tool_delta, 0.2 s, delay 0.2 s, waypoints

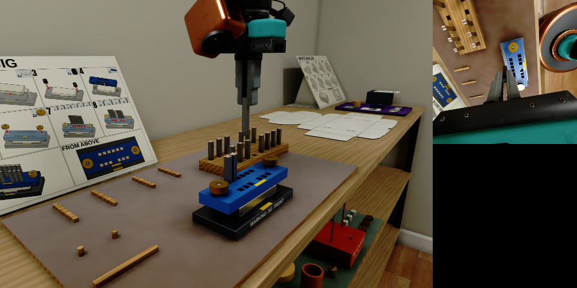R 53 66 509, 0 100 1, 77 1 -64, 9. Camera 258, 0 28 96, 100 1 0

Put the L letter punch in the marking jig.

R456518549500499499491
